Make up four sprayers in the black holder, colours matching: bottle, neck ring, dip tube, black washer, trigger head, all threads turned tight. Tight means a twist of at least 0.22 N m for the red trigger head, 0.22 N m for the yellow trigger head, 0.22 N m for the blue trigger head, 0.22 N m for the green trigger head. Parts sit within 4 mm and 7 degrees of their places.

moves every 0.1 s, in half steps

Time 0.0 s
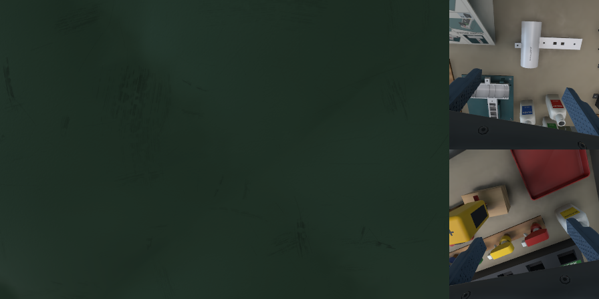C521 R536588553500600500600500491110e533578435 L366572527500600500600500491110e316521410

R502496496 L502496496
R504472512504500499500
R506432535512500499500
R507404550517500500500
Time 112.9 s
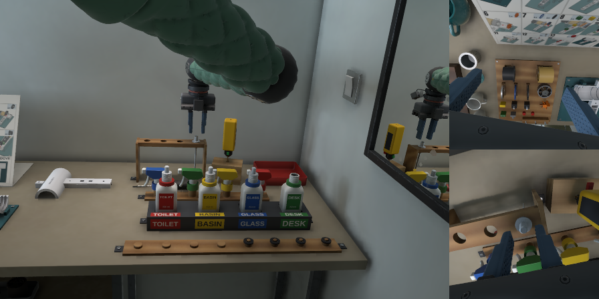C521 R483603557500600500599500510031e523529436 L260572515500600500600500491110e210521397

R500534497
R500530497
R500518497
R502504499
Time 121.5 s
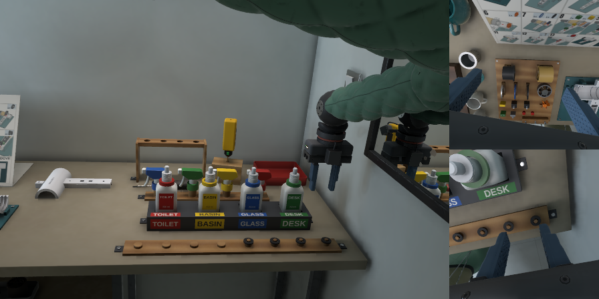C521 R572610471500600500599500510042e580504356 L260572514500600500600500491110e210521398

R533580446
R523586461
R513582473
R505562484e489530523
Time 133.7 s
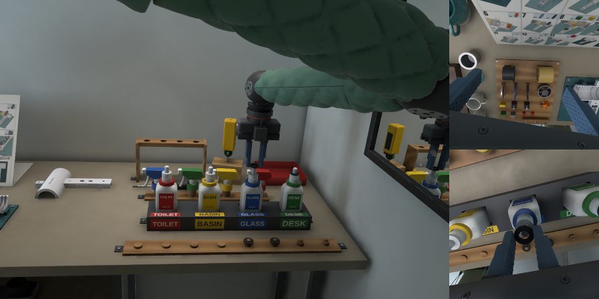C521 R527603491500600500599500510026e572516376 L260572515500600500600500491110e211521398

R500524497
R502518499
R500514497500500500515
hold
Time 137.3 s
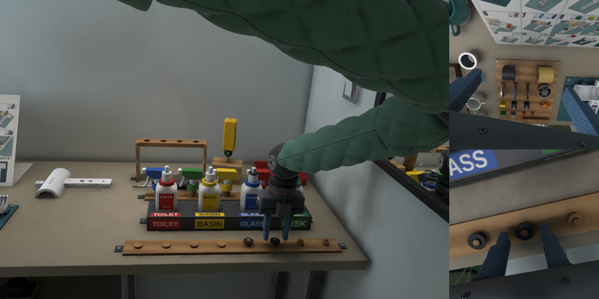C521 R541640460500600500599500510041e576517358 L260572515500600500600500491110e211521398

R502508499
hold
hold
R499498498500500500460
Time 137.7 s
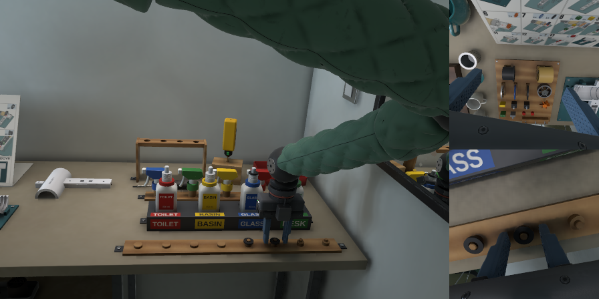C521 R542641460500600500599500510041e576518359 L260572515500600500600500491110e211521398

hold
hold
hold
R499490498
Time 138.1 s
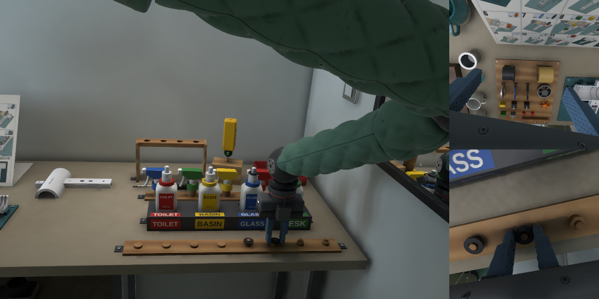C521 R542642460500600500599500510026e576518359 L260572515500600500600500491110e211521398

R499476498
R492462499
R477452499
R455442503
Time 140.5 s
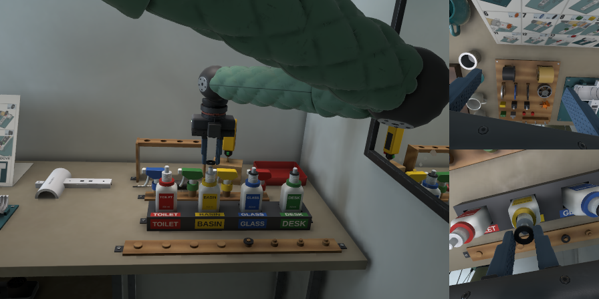C521 R497601488500600500599500510026e566523384 L260572515500600500600500491110e211521398

hold
hold
R502498496
hold
R503498498
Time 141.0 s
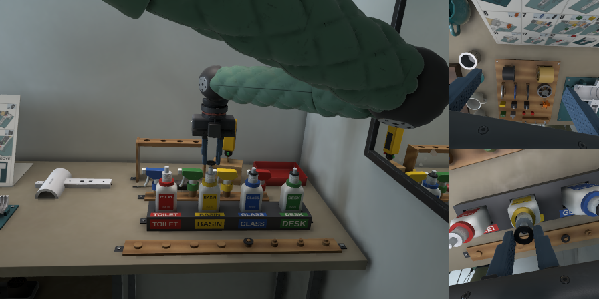C521 R497601488500600500599500510026e567523384 L260572515500600500600500491110e211521398

hold
hold
R500506497
R500516497
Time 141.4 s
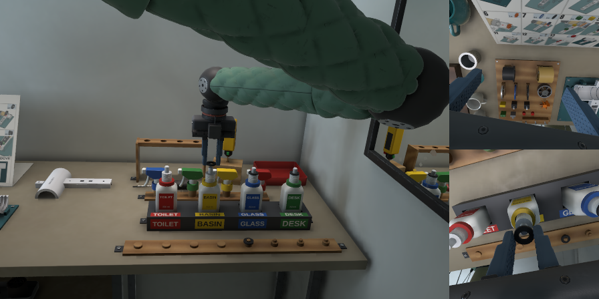C521 R497602488500600500599500510026e566523384 L260572515500600500600500491110e211521398

R500522497e491510514
R503524498
R503518498
R500512497500500500515
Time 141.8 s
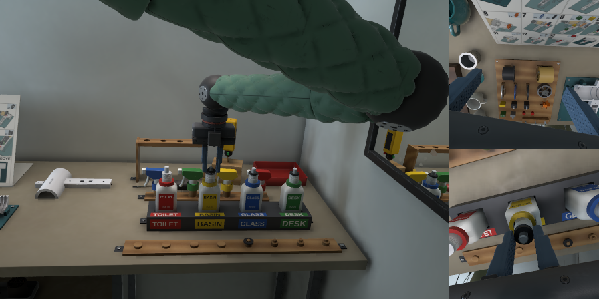C521 R497606488500600500599500510026e566524384 L260572515500600500600500491110e211521398

R500506497
hold
hold
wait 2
R500482497
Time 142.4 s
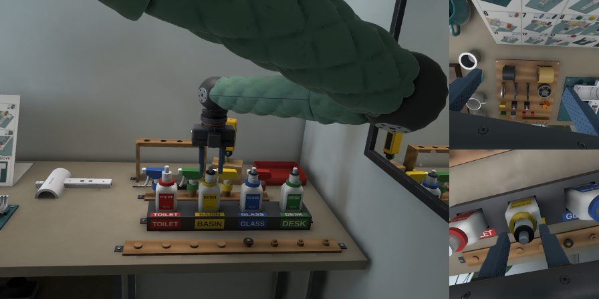C521 R497607488500600500599500510041e566525384 L260572515500600500600500491110e211521398

R501468494
R504470482
R508486464
R516514441
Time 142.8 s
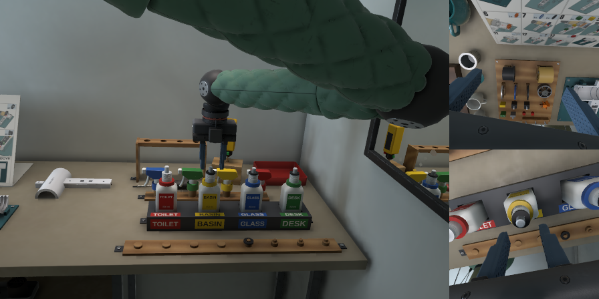C521 R498602484500600500599500510041e568522381 L260572515500600500600500491110e211521398

R525540422
R538554417
R552562425
R560566436
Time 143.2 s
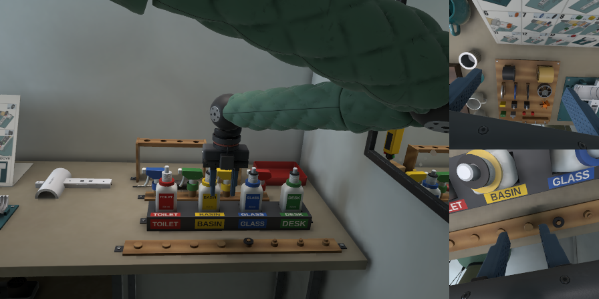C521 R507616467500600500599500510041e573519368 L260572515500600500600500491110e211521398

R567566449
R570564461e508492477
R569562469
R549546482
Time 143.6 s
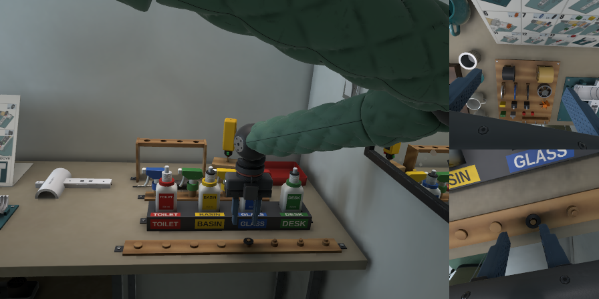C521 R522630459500600500599500510041e576516360 L260572515500600500600500491110e211521398

R529530489
R514516495
R503510498
R499506498
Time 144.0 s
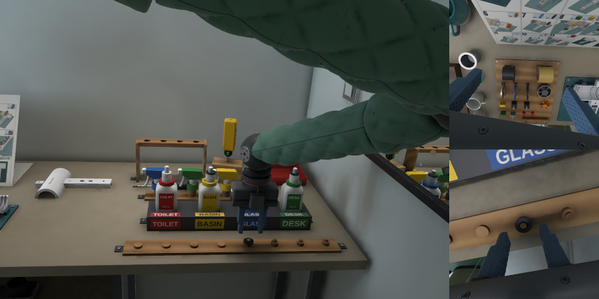C521 R525634458500600500599500510041e576517359 L260572515500600500600500491110e211521398

R499504498
hold
hold
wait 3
R500496500
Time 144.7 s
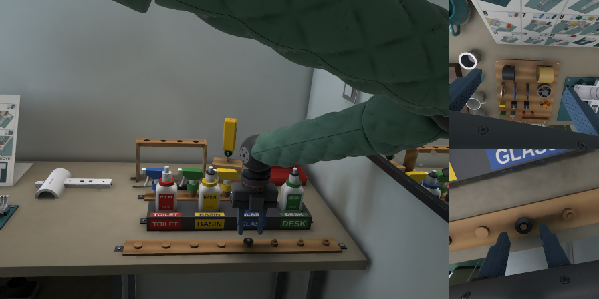C521 R524635458500600500599500510041e575518360 L260572515500600500600500491110e211521398

hold
R499498498
hold
R499498498
hold
R500508497
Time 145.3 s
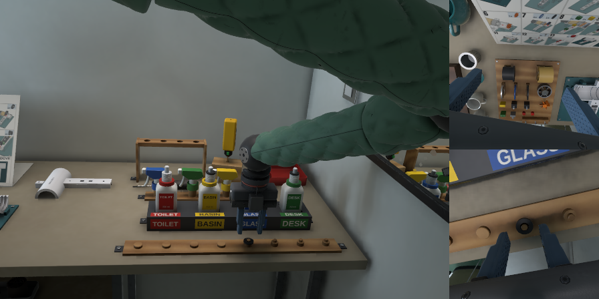C521 R524634459500600500599500510041e575518360 L260572515500600500600500491110e211521398

R500520497
R499526498
R500526500
R502520499
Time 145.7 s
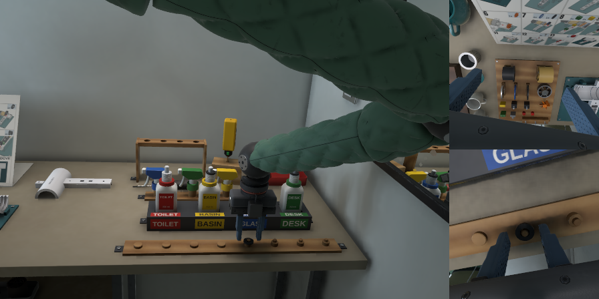C521 R524640459500600500599500510041e574521361 L260572515500600500600500491110e211521398

R500510497
hold
hold
R500496497502500499460
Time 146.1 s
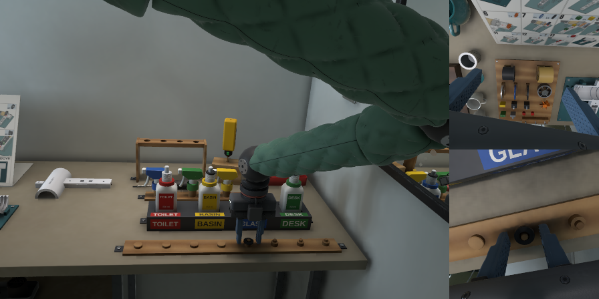C521 R524642458500600500599500510041e574522361 L260572515500600500600500491110e211521398

hold
hold
hold
hold
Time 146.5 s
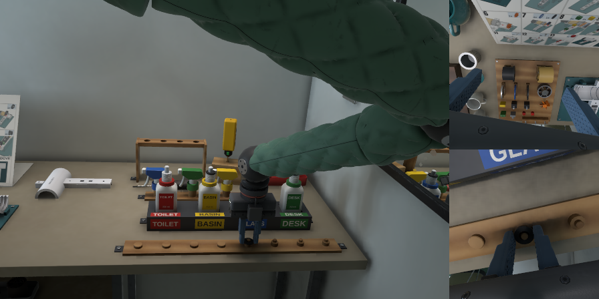C521 R524641458500600500599500510026e574522361 L260572515500600500600500491110e211521398

hold
R500496500
R500482500
R497464500
R482440506
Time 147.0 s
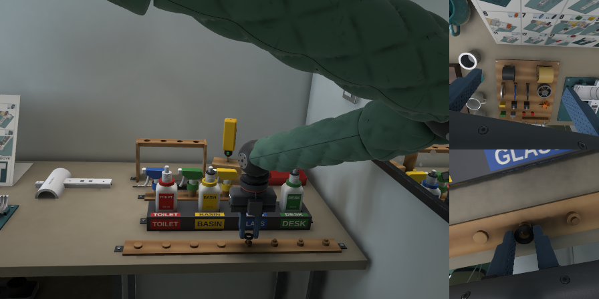C521 R524636459500600500599500510026e575520360 L260572515500600500600500491110e211521398

R462422516
R443420527
R429424532e488508544
R423430537e483514552
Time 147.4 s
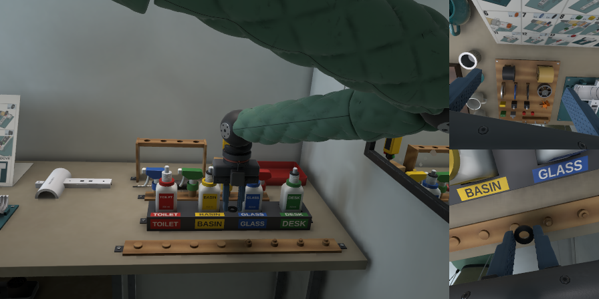C521 R510620465500600501599500510026e574518364 L260572515500600500600500491110e211521398

R420434536e480518557
R417442536e475526561
R417442539
R417446539
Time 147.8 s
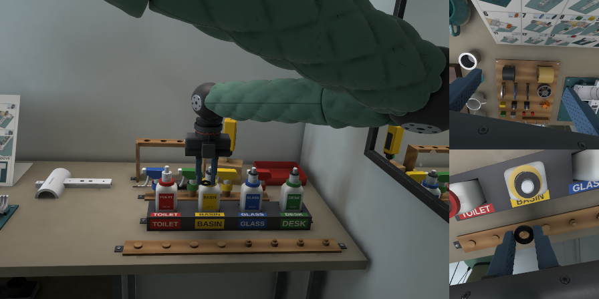C521 R492607474500600500599500510026e570522376 L260572515500600500600500491110e211521398

R414450538
R412456539
R412462539
R426476534
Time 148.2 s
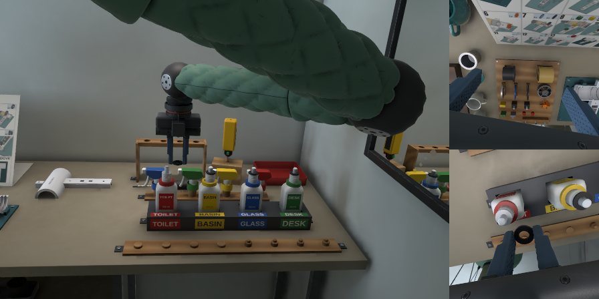C521 R473598483500600500599500510026e562528390 L260572515500600500600500491110e211521398

R446494525
R474506512
R493510500
R502508496
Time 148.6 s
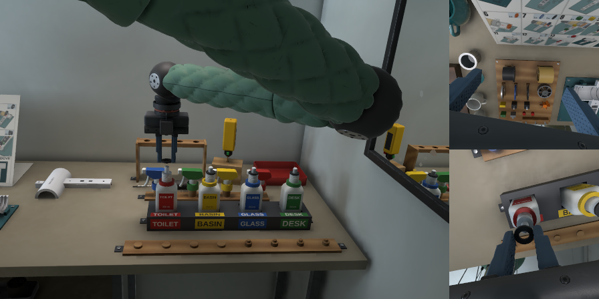C521 R467600485500600500599500510026e557532396 L260572515500600500600500491110e210521398

R503504498
hold
R502500499
hold
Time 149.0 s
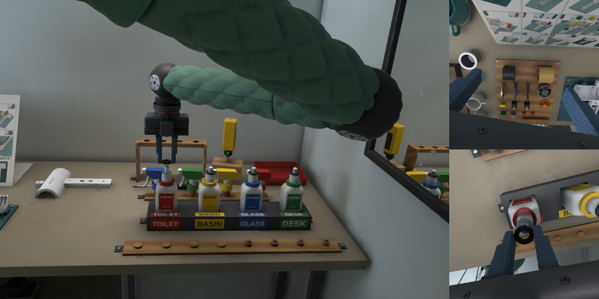C521 R467601485500600500599500510026e557533396 L260572515500600500600500491110e210521398

hold
hold
hold
R505498496
R505498496
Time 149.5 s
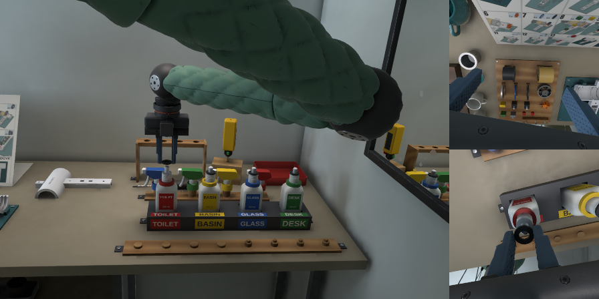C521 R468601485500600500599500510026e557532396 L260572515500600500600500491110e210521398

hold
hold
R502506496e494500512
R502514496
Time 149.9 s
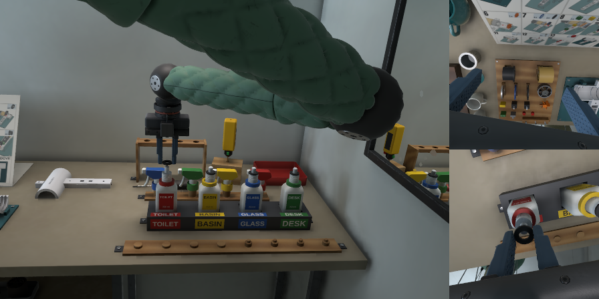C521 R468601485500600500599500510026e557532396 L260572515500600500600500491110e211521398

R502520499
R500522497
R502518496
R502512499500500500515
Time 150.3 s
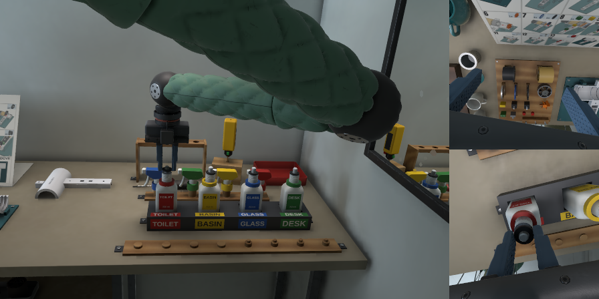C521 R468606485500600500599500510025e556534395 L260572515500600500600500491110e210521398

R502506499
hold
hold
hold
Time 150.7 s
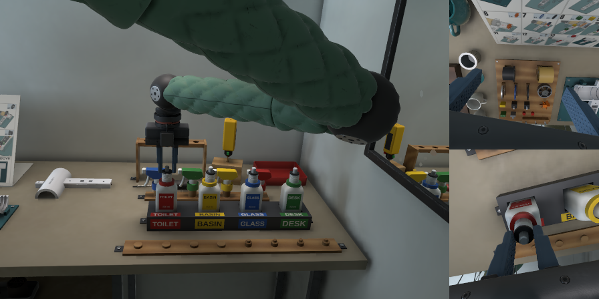C521 R468607485500600500599500510025e556534396 L260572515500600500600500491110e210521398

hold
hold
hold
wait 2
R500474497501484502500
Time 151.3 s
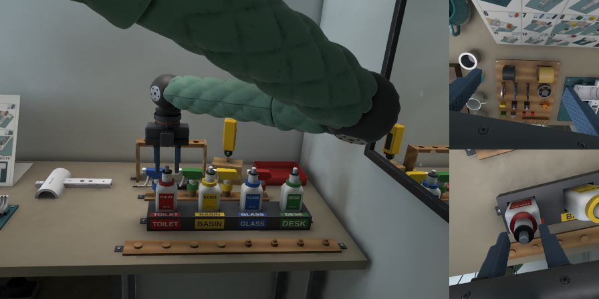C521 R468607485500600500599500510040e556534396 L260572515500600500600500491110e210521398

R500454497501464502500
R503464498500434500500
R503486498500406500500
R502494499500392500500e499474523
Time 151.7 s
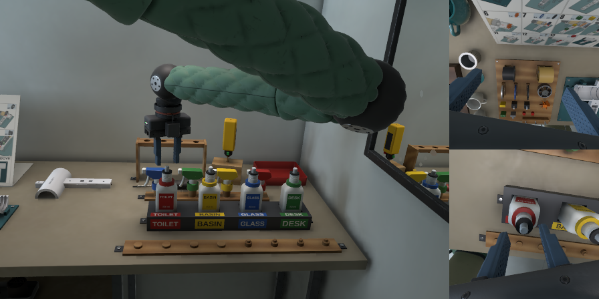C521 R468601485500600500589500546040e558529397 L260572515500600500600500491110e210521398

R500492500500394500506
R499484508500422500500
R494480522500452500500
R485490553500468500500
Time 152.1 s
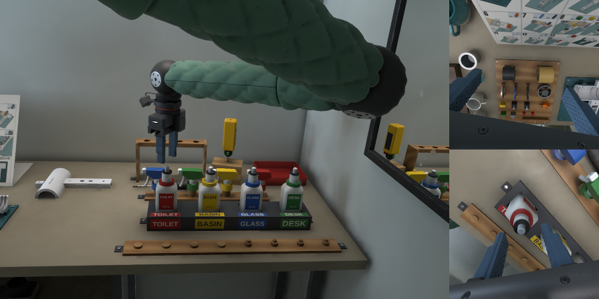C521 R467599487500600500541500591047e558524401 L260572515500600500600500491110e211521398

R474506583500470500500
R469522597500470500500
R470534594500472500500
R472544587500472500500e430518574
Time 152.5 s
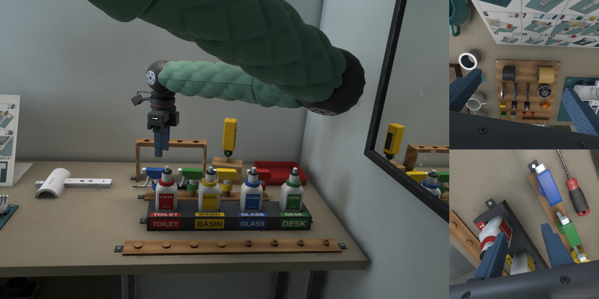C521 R461603508500600499517501599046e546528415 L260573515500600500600500491110e211521398

R477550577503470500500
R486542552503470500500
R495532524502474499500
R500522507502480499500
